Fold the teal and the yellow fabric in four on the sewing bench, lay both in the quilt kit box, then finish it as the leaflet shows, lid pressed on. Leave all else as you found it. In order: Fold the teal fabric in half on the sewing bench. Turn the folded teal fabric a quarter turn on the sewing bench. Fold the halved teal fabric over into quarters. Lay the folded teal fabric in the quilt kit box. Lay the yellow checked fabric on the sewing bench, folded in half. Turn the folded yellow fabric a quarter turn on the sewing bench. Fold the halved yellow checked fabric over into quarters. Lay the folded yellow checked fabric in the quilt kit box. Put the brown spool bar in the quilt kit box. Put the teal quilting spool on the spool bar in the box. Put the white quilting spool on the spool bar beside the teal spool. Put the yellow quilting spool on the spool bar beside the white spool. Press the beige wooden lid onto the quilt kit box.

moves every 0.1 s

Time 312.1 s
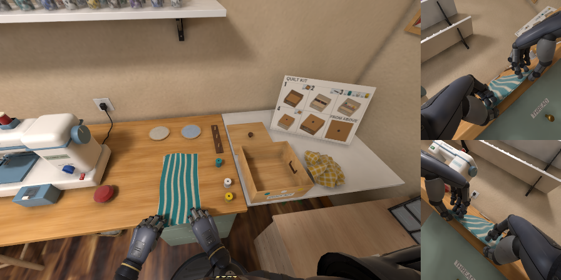C548 R484664293463572559462430561017t515535624i521560626m504572625r488557622l472558609e590629237 L456663289519572567480570431012t515468625i521441626m503442626r487445623l472445610e383604204 E492548

Rt500504500r500494500l500494500 Lt500498499i500503499m500507499r500507499l501505500
Rt500506500r500493499l500494500 Lm500507499r501504499
Rt500507499r500497499l501495500 Lt501486496i499509497m500504497r501504498
R500501500500500500500t500508499 Lt503472491i498514495m501507496r501506497
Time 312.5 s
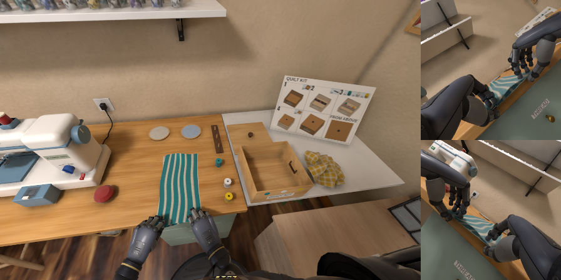C548 R484663293463572559462430561016t515536626i521561626m504572625r486555623l472551610e590629237 L456663289519571567480570432011t515470625i522445626m504444627r487448623l473451610e383604204 E492548

Rt501515495i499490497m500496499r501504498l500510500 Lt504462484i498520492m501510494r501506497
Rt503526488i499483494m500492498 Lt505462483i498522491m501511495
Rt504534482i499477491m500490497 Lr502506497
R499499502r501494498 L499503500497500500500
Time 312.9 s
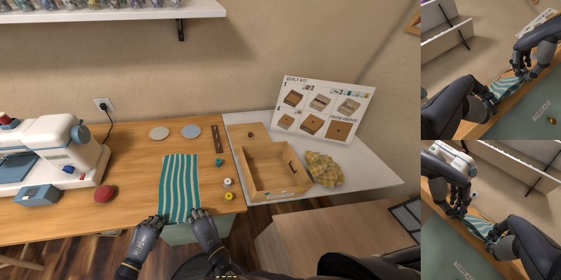C548 R484663293463571559462430561006t515543624i521561626m504567624r487561622l472559610e589629237 L456662289519571568480571432003t515463624i521444627m504445625r487449622l473451610e383604205 E492548

R499495502498500499500r501494498 L499498501496500501500i498524490
R499492502497499498500l501499500 L499495502496500501500t504466483r501504498
R500490502497499498500m500499500 L499493503496500501500m500510495
R500491502 L499494502i499525489
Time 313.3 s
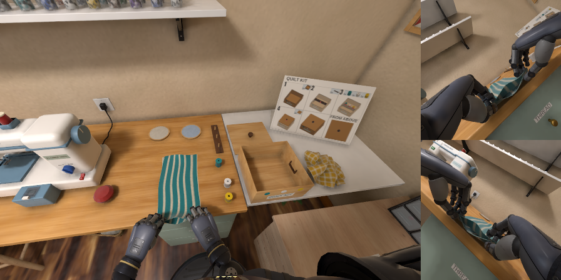C548 R484660293464573558461432562001t517545623i525560626m504562622r488561622l472560610e590629236 L456660290519573566480569430000t515460624i520444627m504447625r488451621l473451610e381602204 E492548

L499497501
Lm502509496
R500499501 L500500500
hold
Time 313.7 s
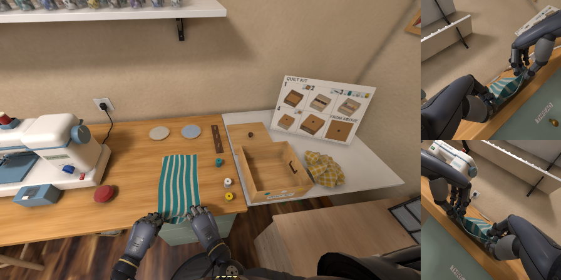C548 R484659294464574557461433562000t517545623i525560626m504562622r488561622l473559610e590629236 L456658290519574565480567429000t516460624i521445627m504448625r488450621l473451610e381602204 E492548

R500498502499500500500 L500499501499500500500
R499490507495499499500 L499490507495501500500
R499478514491498498500 L497478514490502500500
R498472519487498497500 L497472518486503499500
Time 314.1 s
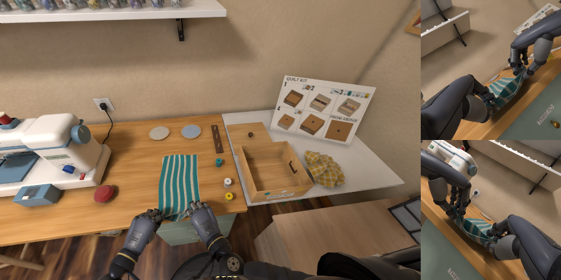C548 R484654297464578551459438566000t517545623i525560626m504562622r488561622l473559609e591629239 L455654293520578559479562425000t516460624i521445627m505448625r488450621l473451610e379599206 E492548

R498471520485497497500e498501535 L498471520485503499500
R497472520484497497500e495499544 L498472521484503499500e480477537
R497473521484497496500 L498473521484503499500e481475540
R496475523484497496500 L496475523483503499500
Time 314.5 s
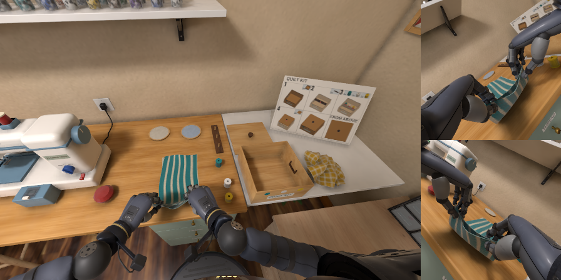C548 R483644304466588534454453576000t517545623i525560626m504562622r488561622l473559609e588629255 L455644300523588542476547415000t516459624i521445627m505448625r488450621l473451610e371590220 E492548

R496478525484497497500 L496478525483503499500
R496480529484497498500 L496480529484502498500
R495484536484497498500 L495484536484502497500
R495486541484498499500 L495487541484502497500
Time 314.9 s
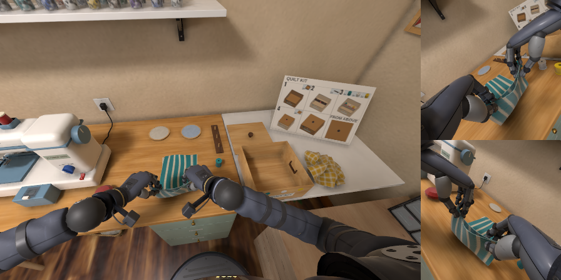C548 R481635317470595509449476582000t517546623i525560626m504562622r488561622l473559609e582625275 L453635312526595517473524407000t517459623i521445627m505447626r488452620l473451610e368583235 E492548

R495490539486499499500 L495490540487501497500
R496495531490499500500 L496494531490501498500
R498498516495499500500 L498497516
R500499504 L500498504498500499500
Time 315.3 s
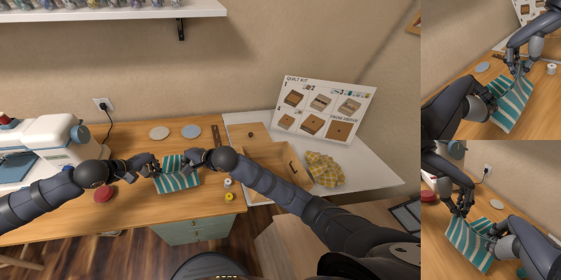C548 R480632329471595494447489584000t517546623i525560626m504562623r488561622l473559609e577620286 L451632325529596502472511404000t517459623i521445627m505447626r488452620l473451610e370582246 E492548

hold
R500500499
hold
hold
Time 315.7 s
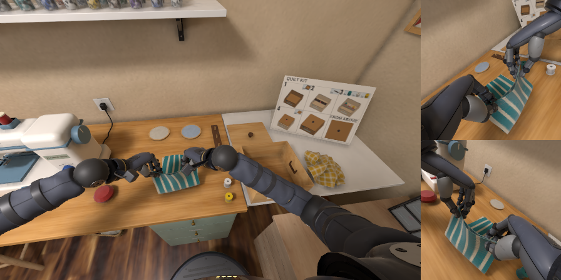C548 R479632329471595494447489584000t517546623i525560626m504562623r488561622l473559609e577620287 L451632325530595502473510404000t517459623i521445627m505447626r488452620l473451610e370582247 E492548

R500501500 L500500500
R500501500
hold
hold
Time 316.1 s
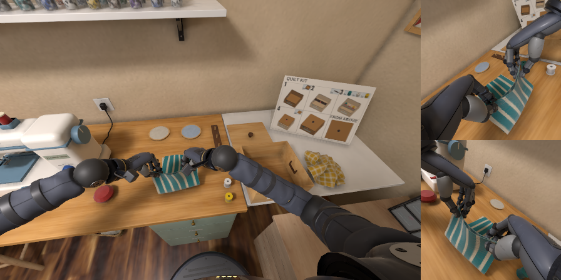C548 R479632329471595494447489584000t517546623i525560626m504562623r488561622l473559609e577620287 L451632325530595502473510404000t517459623i521445627m505447626r488452620l473451610e370582247 E492548

R499505514497500499500 L500505514497500501500
R499511529494500497500e493490517 L499511529494500501500
R498516541491500497500e488487523 L499516540491500501500
R498520545490500496500e483486523 L498520545489500501500
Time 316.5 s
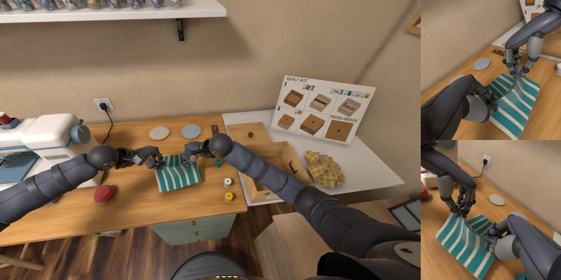C548 R479637341474595484447500585000t517546623i525560626m504562623r488561622l473559609e574617292 L450637337529595492473500404000t517459623i521445627m505447626r488452620l473451610e374585256 E492548

R498523545490501495500 L498523545489500502500
R496525542491501495500 L498526542489500502500
R496530539491500495500 L497530538489500503500
R496533536491500495500 L496533536490500503500
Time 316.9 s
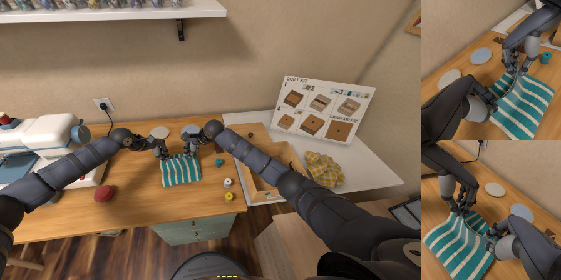C548 R477647356481594472447514584000t517546623i525560626m504562623r488561622l473559609e563611301 L449647352526594478472485405000t517458623i521445627m505447626r488452620l473451610e386589273 E492548

R496531530492500495500 L496531530492500503500
R497525523494500495500 L496526523494499503500
R499514512 L497514513497499502500
R500505503500501499500 L499504504
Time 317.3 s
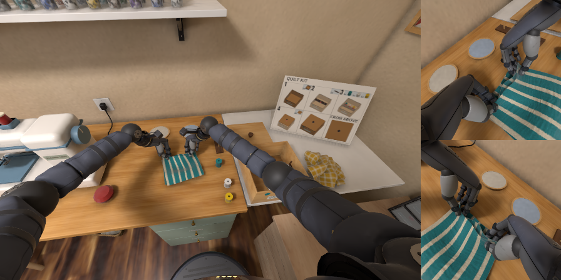C548 R476657366486592463448525582000t517546623i525560626m504562623r488561622l473559609e552605306 L448657362524592469473475407000t518458623i521445627m505446626r488453620l473451610e398592282 E492548

Rm500499500 L500500499500500501500
R501501500
hold
hold
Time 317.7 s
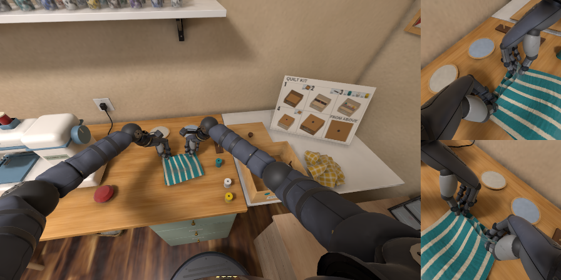C548 R476657366486592463449525582000t517546623i525560626m504562623r488561622l473559609e552606306 L448657362523592469473475407000t518458623i521445627m505446626r488453620l473451610e398592283 E492548

hold
Rt501524487i495480492r500496498 Lt501473487i498521491m500509495r500499500l499499500
Rt500508495i496490496m500501501r500499499l499504500 Lt499489495i499509496m499501497r499491501l498493500
Rt498490501i497501499m500503502r500503499l500507500 Lt498507500i500495499m499491499r499486502l499487500
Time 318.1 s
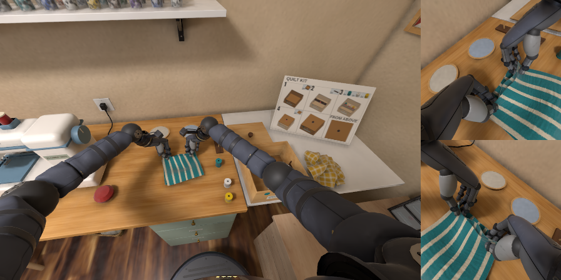C548 R476657366486592464449525582001t516545622i522560626m504562623r488561622l472562610e552606306 L448657362523592469473475407000t518459623i521444627m504445626r488448620l472447610e398592283 E492548

Rt499483502i498505499m500503502r500505500l500507500 Lt497513501i500489499m500489499r499483502l500486500
Rt499481502i499507499r500505500l500505500 Lt497515501i500488499m500489500
Rt499489501i499505500r500503500 Lt498510501i500493499m500495500r500494500l501493500
Rt500497500 Lt500503500i500499499m500499500
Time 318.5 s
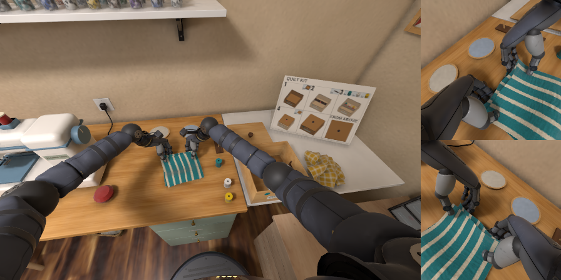C548 R476658366486592464449525582023t515527624i521566625m504565625r488566621l472568610e552606306 L448657362523592469473475407024t515473624i521433625m504434625r487434622l472434610e398592283 E492548

Li500502500
Lt500499500
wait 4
R500499500
hold
hold
hold
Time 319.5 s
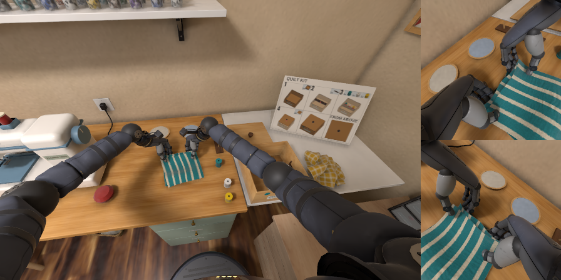C548 R476657366486592464449525582022t515528624i521566625m504565625r488566621l472568610e552606306 L448657362523592469473475407022t515472624i521435625m504434625r487434622l473433610e398592283 E492548

R499499511505500501500t500499500m500501500l500501500 L498500511505500500500t500501500i500499500l500499500
R497497522510500501500 L497497522510500501500m500499500r500499500
R497487523514500502500m500501500 L495487524514500502500e497494502
R499478517515500502500t500497500i500503500m500503500r500503500l500502500 L493477518515499502500t500502500i500498500m500498500r500498500l500498500
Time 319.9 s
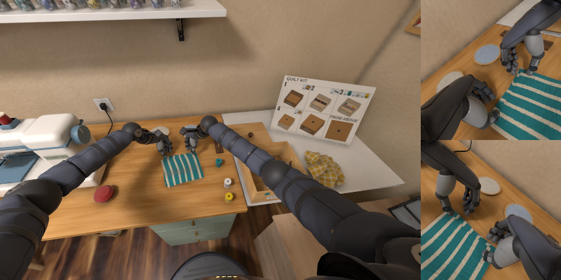C548 R475655373485596475448514584023t515528624i521566625m504566625r488566621l472569610e551605307 L447655369522596480473486405024t515473624i521434625m504434625r487433622l473432610e399591283 E492548

R499476502512502501500t500498500 L487473503512498502500t500501500
R497480488507504499500t500496500i500504500m500505500r500504500l500504500 L483473489508496501500t500503500i500497500m500497500r500497500l500497500
R495486477503506497500t500497500i500503500r500503500l500504500 L478474480504494500500
R493489473501506496500t500496500i500504500m500504500r500504500l500505500 L476477476501493500500t500503500i500497500m500497500r500497500l500496500
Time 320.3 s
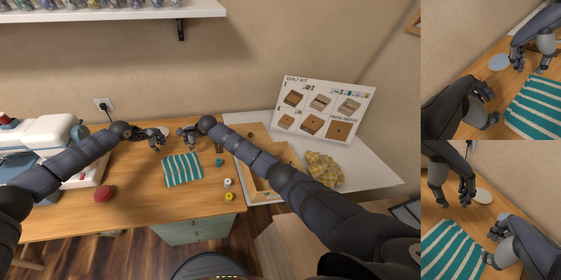C548 R474647371485598488453503588032t515524624i521570625m504571625r488571621l472573610e556607305 L440644367520598494479498402029t515475624i521431625m504431625r487430622l472429610e388587276 E492548

R492491470500506495500t500496500i500504500m500504500r500504500l500504500 L475478474500493500500
R493491470500507496500t500496500i500504500r500504500l500504500 L475478473500494500500t500503500i500497500m500497500r500497500l500496500
R493492470500507496500t500495500i500505500m500504500r500504500l500504500e498505495 L475477473500494500500
R493494469500507496500t500496500m500503500r500503500 L476477473501493500500t500504500i500496500m500496500r500496500l500497500
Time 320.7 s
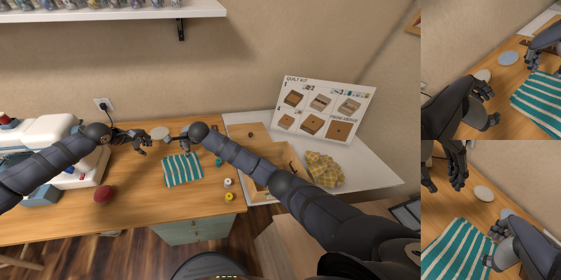C548 R472643358489599490462505592041t515519624i521575625m504575625r488576621l472578610e556610302 L429634356521598497489499401035t514478624i521428625m504428625r487427622l472425610e377582264 E492548

R494496470500506496500t500495500i500504500m500505500r500505500l501504500 L476477473501493500500
R494499469500506496500i500503500 L476476472501493501500t501504500i500496500m500497500r500496500l500497500
R494503467501507496500t500496500i500504500m500504500r500504500l500504500 L475474469503493502500t501504500i500497500m500497500l500497500
R495507464502508496500t500496500m500503500r500503500l500503500 L474471465505492503500t500504500i500497500m500496500r500497500l500496500
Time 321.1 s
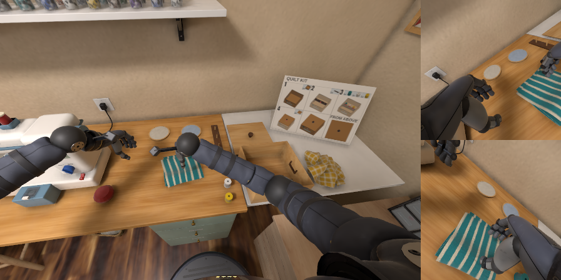C548 R469643345494599492472506596051t515514624i521580625m504580625r487581621l473582610e553614298 L419624344519598503500503400043t515482624i521424625m504424625r487423622l472421610e368574249 E492548

R496511462503508496500t500496500i500503500m500503500r500503500l500504500 L473469462506491503500t500504500i500496500m500496500r500496500l500496500
R496512463502508496500t501496500i500503500m500503500r500503500 L475469463506492503500t500504500m500497500l500496500
R496512468502507496500l500502500 L479474469505493503500t500504500i500497500m500497500r500497500
R497510476501505497500e494506491 L484480477504495503500
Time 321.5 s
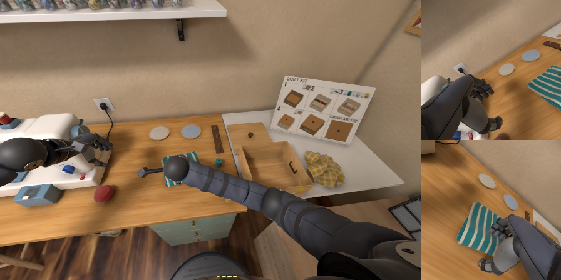C548 R468647330499600496484504599059t515510624i521583625m504583625r487584621l472586610e549620292 L408611330514598514512512401052t515487624i521420625m504419625r487419622l472416610e363562230 E492548

R499506487m500501500 L491490487
R500502497500501499500 L497497496500499500500
hold
R500500501500500500500 L501500501500500500500
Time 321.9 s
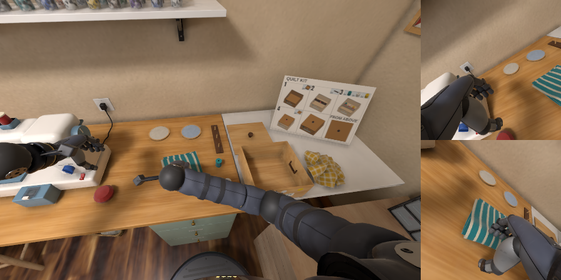C548 R467649327500600497486503599060t515509624i521584625m504584625r487584621l472587610e548620290 L406609326512598515514514402055t515488624i521419625m504418625r487418622l472416610e362559225 E492548

hold
hold
hold
hold
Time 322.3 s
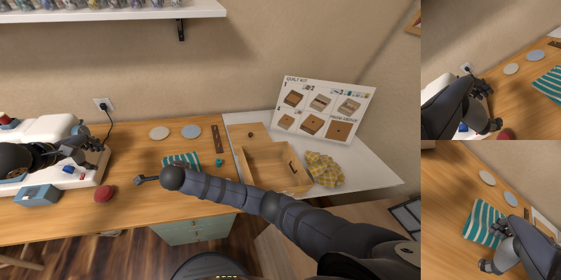C548 R467649327500600497486503599060t515509624i521584625m504584625r487584621l472587610e548620290 L406609326512598516514514402055t515488624i521419625m504418625r487418622l472416610e362559225 E492548

R507509505500494500500
R513518509500488500500
R514524509500488500500
R510524505500492500500
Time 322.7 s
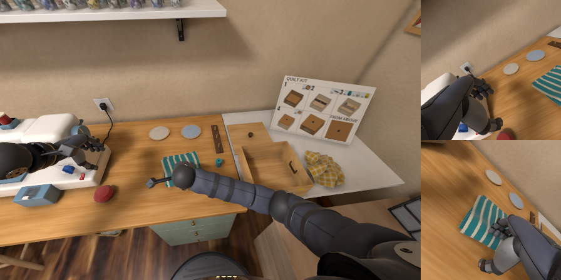C548 R472656330501600497473503596060t515509624i521584625m504584625r487584621l472587610e555621291 L406609326512598516514514402055t515488624i521419625m504418625r487418622l472416610e362559225 E492548

R505521496
R503516486500501500500
R504512471499503500500
R506510459498504499500i501495501e505512482
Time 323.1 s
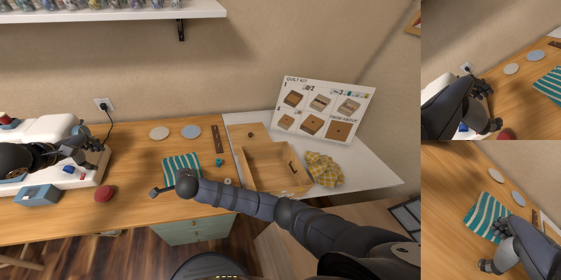C548 R473660325499600499473501596065t515509624i520593624m504584625r487584621l472587610e559623287 L406609326512598516514514402055t515488624i521419625m504418625r487418622l472416610e362559225 E492548

R506509453497505499500i501489501e503512481
R506509453497505498500i501486501
R506509456497504498500i501483501
R505510462497504498500t500501500i500492501r500498500l500498500
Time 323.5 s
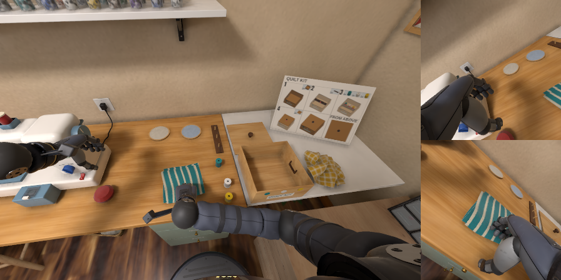C548 R475660306498600501480499598065t515509624i521594624m504585625r487584621l472587610e560628279 L406609326512598516514514402055t515488624i521419625m504418625r487418622l472416610e362559225 E492548

R504512473503503499500t500508500i500492501m500498500
R503513482509502500500t500502500i500496501r500499500
R502513488513502501500t500509500i500489502m500496500r500499500l500499499e505504490
R502513490514502501500t500499500i500495501m500500501e504503491
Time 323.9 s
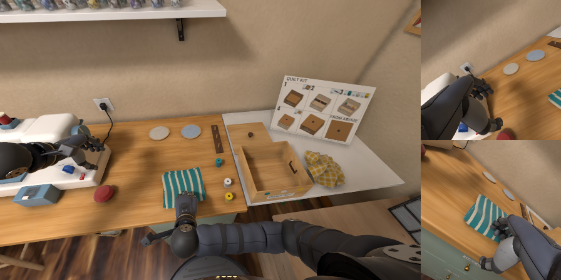C548 R475662301496598519484480597061t515515624i521596625m504586625r488583621l472584609e561630273 L406609326512598516514514402055t515488624i521419625m504418625r487418622l472416610e362559225 E492548

R502513491516502502500t500506499i500491501m500498500r500501500l500501500e503503491
R502513492516502502500t500506500i500491501r500501500
R501512492516502502500t500507500i500490502
R501510493517502503500t500507500i500491501m500495500r500499500l500499500
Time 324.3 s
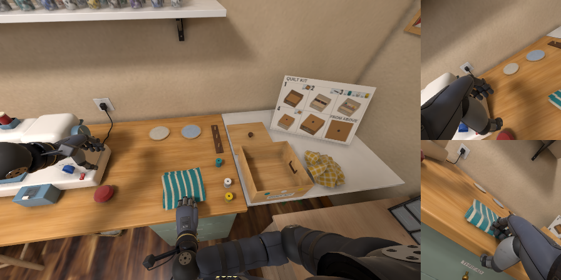C548 R475665298494590544487456589055t515520624i521593625m504586625r487583621l472585609e562631269 L406609326512598516514514402055t515488624i521419625m504418625r487418622l472416610e362559225 E492548

R501510493518501503500t500503500i500493501
R501509494518500502500i500493500m500497500r500498500l500498500
R501507495517500502500t500502500i500494500m500497500r500497500l500497500e494501496
R501505495515500502500t500496500i500498499m500496500r500496500l500497500e493501498
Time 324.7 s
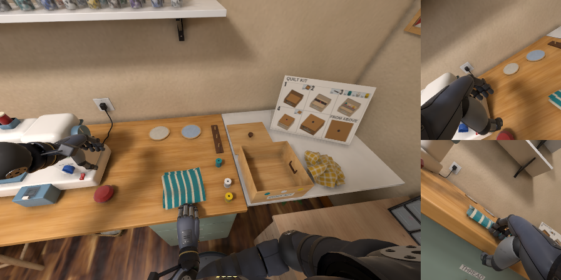C548 R476668296491575565489434575046t515522624i521585626m504582625r488581621l472582609e561633266 L406609326512598516514514402055t515488624i521419625m504418625r487418622l472416610e362559225 E492548

R500502497509500502500i500496500m499500500l500497500
R500499497i500492500m500501500r500496500l500496500
R501497497i500495500 L500500500
R501497497t500499500i500495500r500495500l500496500e502501493
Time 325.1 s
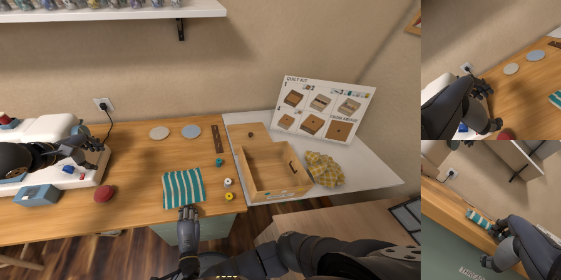C548 R476667295490572569490430571048t515518624i521579625m504582625r488577621l472578609e560633265 L406609326512598516514514402055t515488624i521419625m504418625r487418622l472416610e362559225 E492548

R501498498t500499500i500495500r500496500l500496500e502502492
R500498498r500495500l500496500
R500497498i500495500r500496500l500496500
R500497497i500495500r500495500l500496500
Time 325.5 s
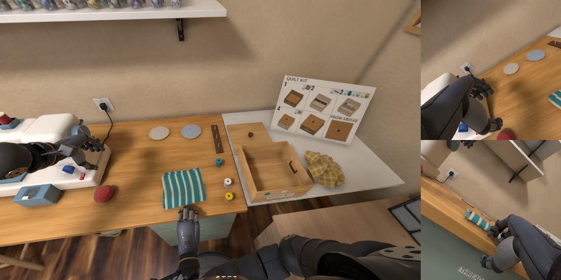C548 R476666294490572569490430571046t515517624i521573625m504582625r488570621l472573609e560633263 L406609326512598516514514402055t515488624i521419625m504418625r487418622l472416610e362559225 E492548

R501498497i500495500r500496500l500495500
R501498498i500495500r500495500l500495500
R501497498i500495500r500496500l500495500
R500497498i500495500r500495500l500494500e501501494
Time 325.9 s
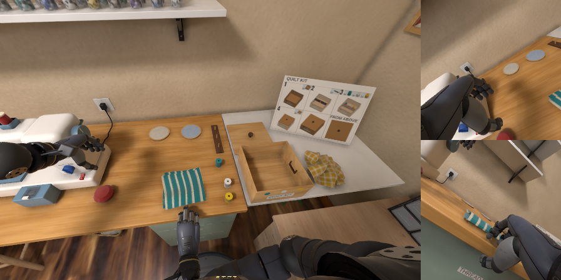C548 R476665293490572569490430571042t515517624i521566626m504582625r488565621l472567609e561634263 L406609326512598516514514402055t515488624i521419625m504418625r487418622l472416610e362559225 E492548

R500497498i500495500r500495500e501501493
R500497498i500495500r500495500l501494500
R501497497i500494500r500496500
R501497497i500494500r500495500l500494500
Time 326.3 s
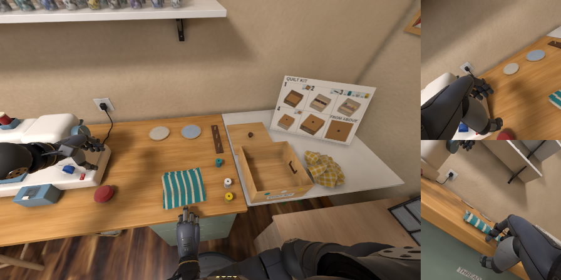C548 R476664292490572569490430571040t515517624i521561626m504582625r488559621l473561609e561634261 L406609326512598516514514402055t515488624i521419625m504418625r487418622l472416610e362559225 E492548

R500497498i500494500r500495500l500494500
R500498498i500494500r500495500l500494500
Ri500494500r500495500
Rt500507500i500497499m500498500r500508500l500510500
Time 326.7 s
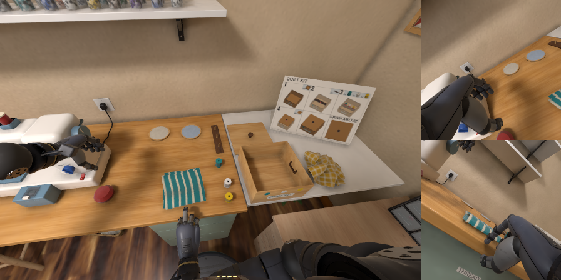C548 R476664292490572569490430571035t515517624i521553626m504582625r488553622l472554610e562634260 L406609326512598516514514402055t515488624i521419625m504418625r487418622l472416610e362559225 E492548

Rt501518497i500493496m500495499r500509500l500510500
Rt501520496i500492496m500494499r500507500
Rt501517496i499493497m500494499r500501500l500500499
Rt500508498i499495499m500495500r500497500l500498500
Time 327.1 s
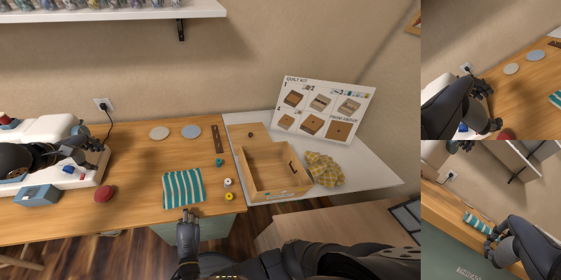C548 R476664292490572569490430571010t516536621i520546623m504575624r487561622l472562609e562634260 L406609326512598516514514402055t515488624i521419625m504418625r487418622l472416610e362559225 E492548

Rt500502500i500497500m500497500l500497500
R500498500t499496503i501511502m500496501r500497500
R500495501499500500500m500490501
R500493501497500500500t500499502i500512502m500490501r500502500l500502500
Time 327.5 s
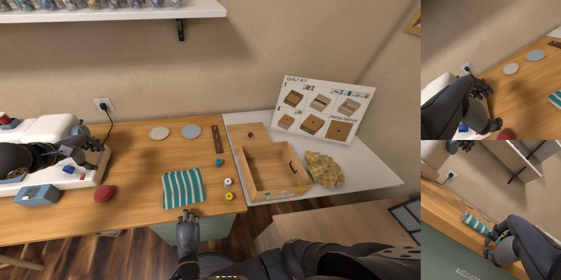C548 R476662292490573568490431572014t515532624i521556625m504567625r487558622l472560609e562634261 L406609326512598516514514402055t515488624i521419625m504418625r487418622l472416610e362559225 E492548

R500492501497500500500i500505500m500501500
R500492502497500499500t500501500i500502500m500505500r500503500
R500492502497499499500t500499500i500502500m500503500r500502500l500502500
R500493501t500495500i500506501m500498500r500505500l500505500
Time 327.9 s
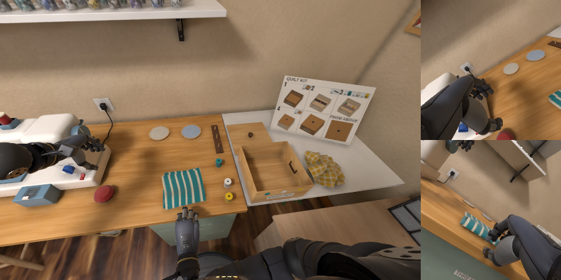C548 R476659292490576564489435575017t515533624i521560625m504569625r487561622l472563609e563634261 L406609326512598516514514402055t515488624i521419625m504418625r487418622l472416610e362559225 E492548

R500493501498500500500i500507500r500506500l500506500
R500493502497500500500t500493500i500508500m500501500r500507500l500507500
R500494502497500500500r500505500
R500495503497500499500t500494500i500506500m500505500r500506500l500506500
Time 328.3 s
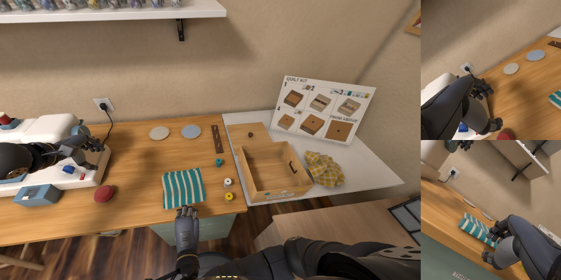C548 R476657293490578561489438577028t515525624i521568625m504569625r487569622l472571609e563634262 L406609326512598516514514402055t515488624i521419625m504418625r487418622l472416610e362559225 E492548

R500495503
R499496503498499500500t500494500i500506500m500505500r500505500l500506500
R499496504497499500500i500504500
R500497504497500500500t500494500i500505500m500505500r500505500l500505500
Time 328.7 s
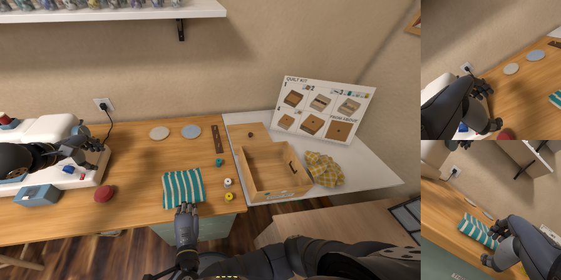C548 R476655294490580559487440579039t515520624i521574625m504574625r487574622l472577609e563633263 L406609326512598516514514402055t515488624i521419625m504418625r487418622l472416610e362559225 E492548

R500498504497500500500r500504500
R500498503497499499500t500494500i500505500m500506500r500506500l500505500
R500498503497499499500i500504500
R500499504t500494500i500506500m500506500r500506500l501505500e499499506
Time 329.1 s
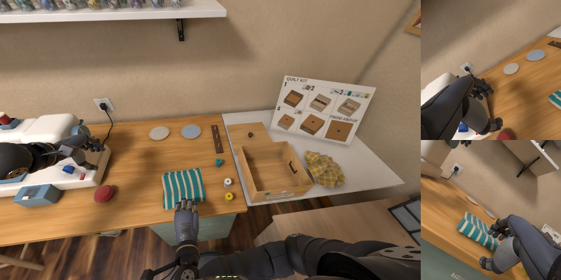C548 R476654295491583555486444582051t515514624i521579625m504580625r487580622l472582610e564633264 L406609326512598516514514402055t515488624i521419625m504418625r487418622l472416610e362559225 E492548

R499500504498500500500l501504500
R499499504497499500500t500494500i500506500m500505500r500505500l500506500
R499499504497499499500i500504500
R500500504497500499500t500495500i500505500m500505500r500505500l500504499
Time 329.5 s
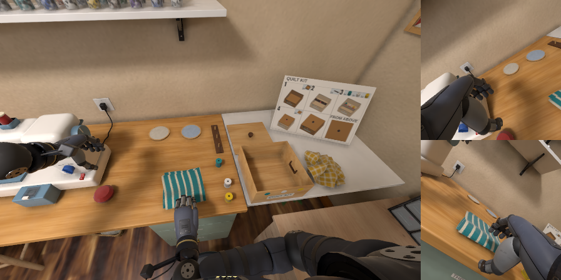C548 R476654297491585552485448584064t515507624i521586625m504586625r487586622l472589609e564632266 L406609326512598516514514402055t515488624i521419625m504418625r487418622l472416610e362559225 E492548

R500501504497500500500m500504500r500504500l500503499
R500500505497499500500t500495500i500505500m500506500r500506500l500505498
R500501505497499499500
R500501505497500499500t500494500i500506500m500506500r500505500l500504498
